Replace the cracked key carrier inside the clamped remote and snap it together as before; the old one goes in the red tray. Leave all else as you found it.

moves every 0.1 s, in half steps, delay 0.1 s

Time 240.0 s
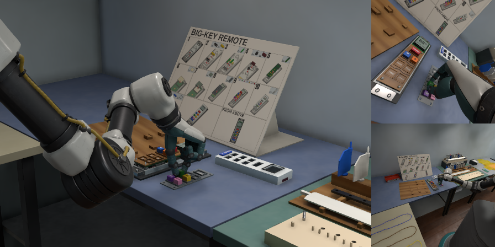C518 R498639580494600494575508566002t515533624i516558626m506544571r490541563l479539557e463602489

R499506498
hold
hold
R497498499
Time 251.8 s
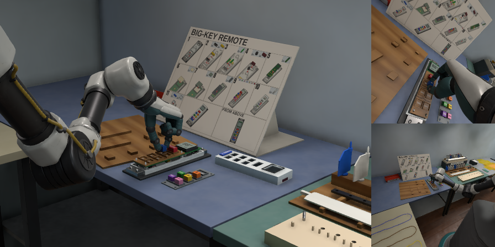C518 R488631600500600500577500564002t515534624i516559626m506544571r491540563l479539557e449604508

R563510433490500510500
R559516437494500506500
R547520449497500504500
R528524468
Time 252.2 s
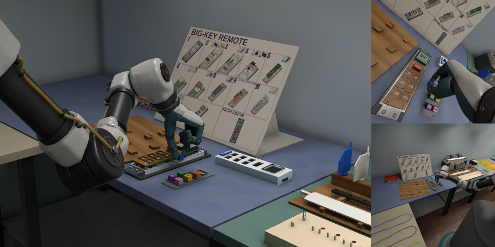C518 R501634587494600495577508564002t515534624i516559626m506544571r491540563l479539557e462600498

R513526482
R503518494
hold
hold
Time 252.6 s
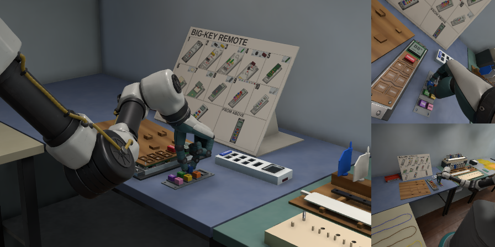C518 R503638585494600495577508564002t515534624i516559626m506544571r491540563l479539557e463600495

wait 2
R499496498
R500498500501500497500
hold
R500500500
R500502500
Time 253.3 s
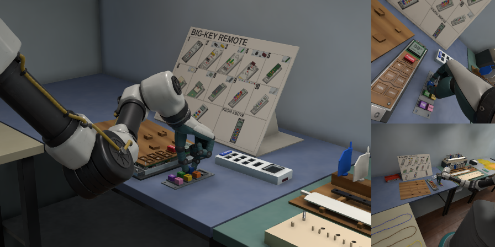C518 R503639585495600495577507564002t515534624i516559626m506544571r491540563l479539557e463601495

R499506498
R497504499
R499502498
hold
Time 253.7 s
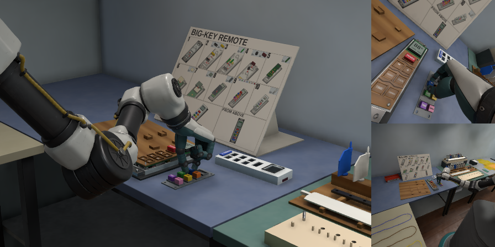C518 R503640585495600495577507564002t515534624i516558626m506544571r491540563l479539557e462601495

hold
hold
hold
hold
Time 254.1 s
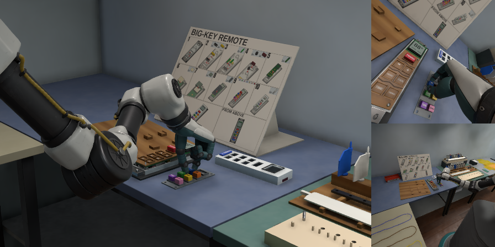C518 R503640585495600495577507564002t515534624i516558626m506544571r491540563l479539557e462601495

hold
R497496499t500502500i500499500
Rt499500500i500499500
Rt500498500i500502500
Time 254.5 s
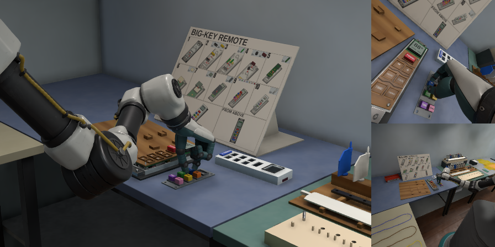C518 R503640585495600495577507564003t515533625i516559626m506544571r491540563l479539557e462601495

R499494498t500496500i499503500
hold
R500492500
R498490501t501500500i500502500
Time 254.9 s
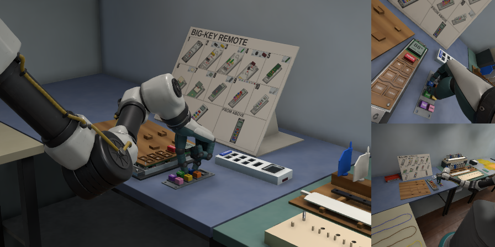C518 R503640585495600495577507564007t515530625i515560626m506544571r491540563l479539557e462601495

R498482501i500502500
R497472499t500501500i500502500m500500501r500500501
R495462503502500499500m500500502r500500502l500500502
R485458515504500495500
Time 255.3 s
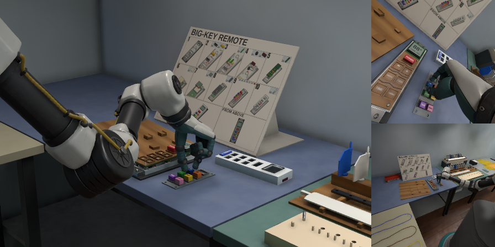C518 R504637585495600495577507564008t515531625i515562626m506544571r491540563l479539557e463600496

R476460532509500491500t500501500i500499500m500500502r500500502
R463466553511500487500l500500501
R456472568511500487500
R455480571509500491500
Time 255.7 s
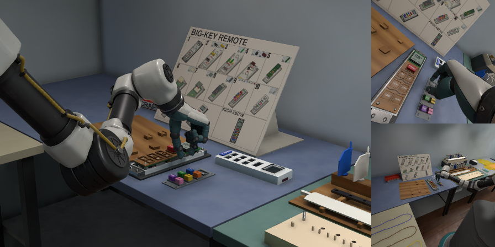C518 R499630593501600501577499564006t515531625i516562626m506544573r491540565l479539559e456602503

R462490560
R473500542
R482506526
R491506512r499500501
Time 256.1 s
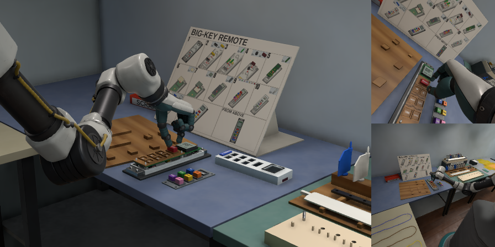C518 R493629604504600503577495564006t515532625i516562626m506544574r491540565l478539559e447602513

hold
hold
R497496499
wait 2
R499502498
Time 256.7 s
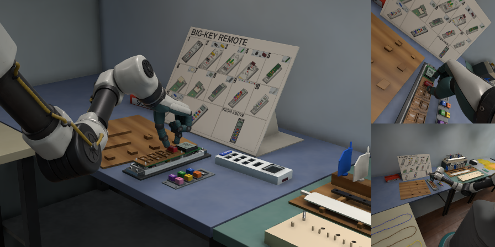C518 R492630606504600503577495564006t515532625i516562626m506544574r490540566l478539559e447602513

R500508500
R500512500
R500512500t500506500i501494500
R499508498
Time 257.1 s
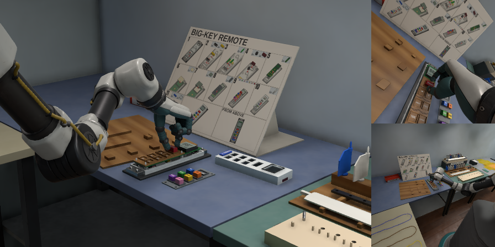C518 R492633606504600503577495564003t515534625i516559626m506544574r490540566l478539559e446602513

R498504497t500506500i501493500
Rt500502499i500497499r500500499
hold
Rm500500499l501500499
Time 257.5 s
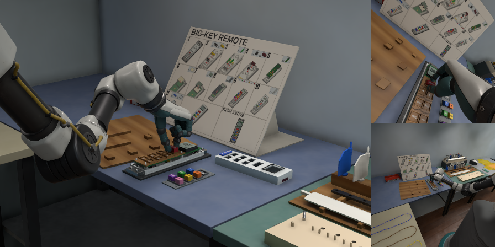C518 R492634606504600503577495564002t515534625i516559626m506544574r490540566l478539559e446602513

Rr500500499
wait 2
R497490499t501504499i501496499m500499499r500500499l500500499
R499484498m500499498r500501498
R503480494l500500499
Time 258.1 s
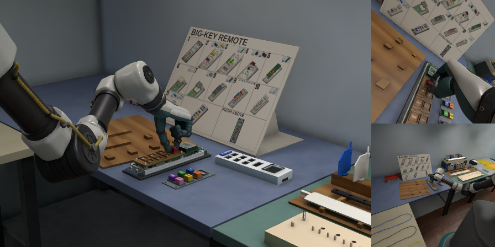C518 R492633606504600503577495564002t515534625i516559626m506544572r490540564l479539558e446602513

R511480487498500501500
R526488472496500505500
R540494457495500507500
R556506441495500507500
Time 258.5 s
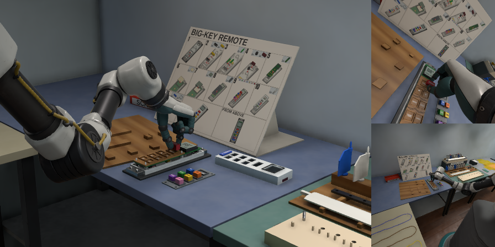C518 R497631601501600501577498564002t515534625i516559626m506543571r490541563l479539557e452601510

R563512433497498506500
R558516436
R545516450
R528520468
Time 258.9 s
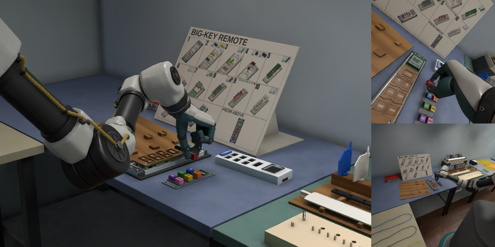C518 R507634590498600500576502565002t515534625i516559626m506543571r490541563l479539557e464599498

R514522483
R505516493
hold
hold
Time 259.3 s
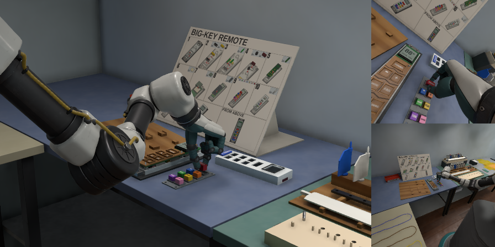C518 R510638587498600500576502564002t515534625i516559626m506543571r490541563l479539557e465599496

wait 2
R497498499
R499498498499500498500
R499500498
R499500498
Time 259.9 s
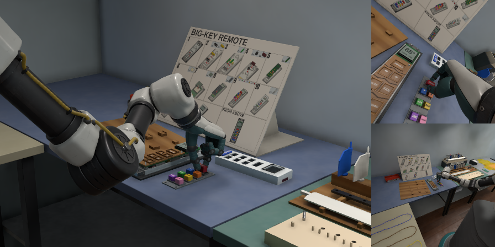C518 R510639587499600499576501564002t515534625i516559626m506543571r490541563l479539557e464599496

R499504498
R499506498
R499506498
hold
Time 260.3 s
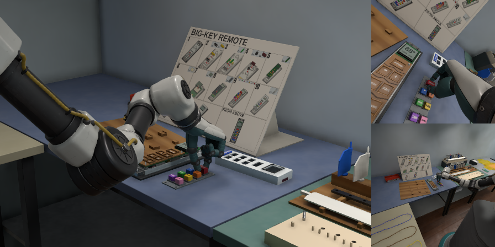C518 R510640587499600499576501564002t515534625i516559626m506543571r490541563l479539557e464599496

hold
hold
hold
Rt500502499i500498499
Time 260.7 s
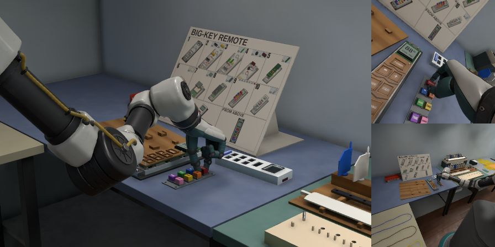C518 R510640587499600499576501564002t515534625i516559626m506543571r490541563l479539557e464599496

R499496498t500501500i500500501
Rt500498500i500502500
R499494498t500496500i500504499
Rt500495500i500504499
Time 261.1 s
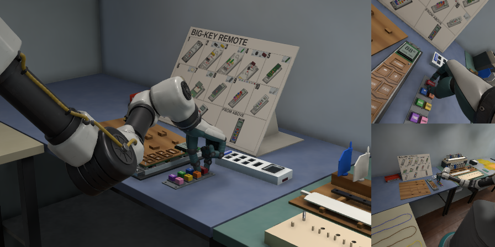C518 R511640587499600499576502564004t515532625i516560626m506543571r490541563l479539557e464599496

R497492499
R497488499
R497482499
R499468498t500501500i499501500m500500501r500500501l500500501
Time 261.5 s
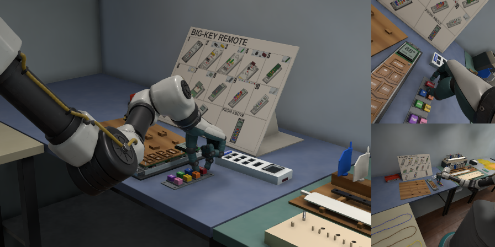C518 R510639587499600499576501564009t515529625i516563626m506543571r490541563l479539557e464599496

R497456499t500502500i499500500m500500502r500500502
R494452501502492499500m500500502l500500502
R489458504500482500500t500495500i500505500m500500502r500500502
R482472505500470500500t500483500i500517500r500499501
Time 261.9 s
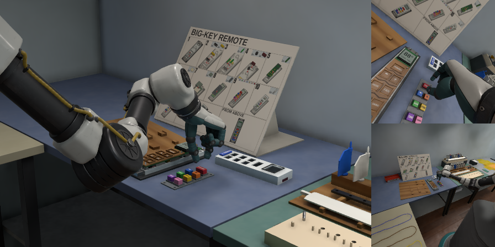C518 R510631588499600499573501568009t515529625i515565626m507543573r490541565l478539559e467597495

R474486507500460500500t500481500i500518500
R467494511503446501500
R462494514503436501500
R460496515503432501500
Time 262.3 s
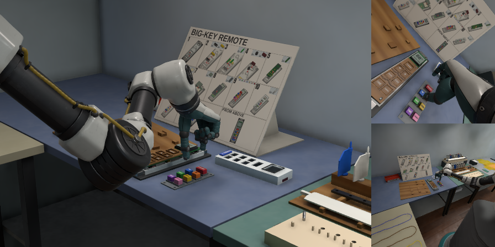C518 R504630590499600499547501588037t515511625i515582626m507543574r490540566l478539559e471594492

R458496515502430499500
R459496516503430501500
R459494516503430501500
R459496516503430501500
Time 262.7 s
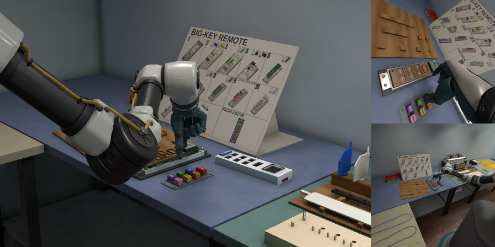C518 R496630594499600500496500600037t515510625i515582626m507543574r490540566l478539559e474591493

R460496515502430499500
R458496515502430499500
R458496515502432499500
R464496513502440499500
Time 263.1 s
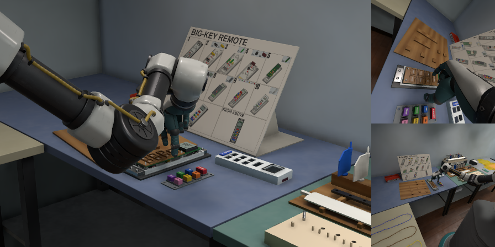C518 R489630597499600501457499590037t515510625i515583626m507543574r490540566l478539559e472590502

R471496509502448499500
R478502506502464499500
R486506503500476500500
R491506500
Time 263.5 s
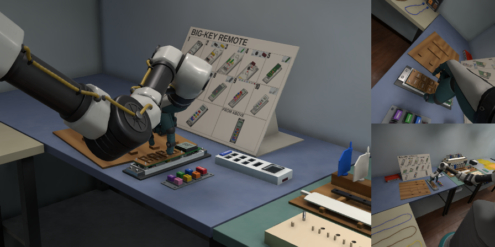C518 R485631598499600501435499576037t515510625i515583626m507543574r490540566l478539559e469588510

R496500500500496500500
hold
hold
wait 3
R498504497
